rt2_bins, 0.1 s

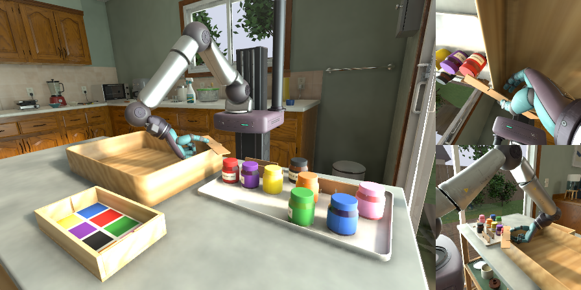R 454 95 89, -79 61 -6, 5 -3 -100, 25, tips 15 27 124, 23 66 125, 6 66 125, -10 40 66, -21 39 59. Base. Camera 1013 546 298, -78 -56 -27, -57 82 -5

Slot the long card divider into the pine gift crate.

0 126 130 129 126 128 128 190 128 128 128 128 128 128 128 128 128 128 128 128 128 128 128 128 128 128
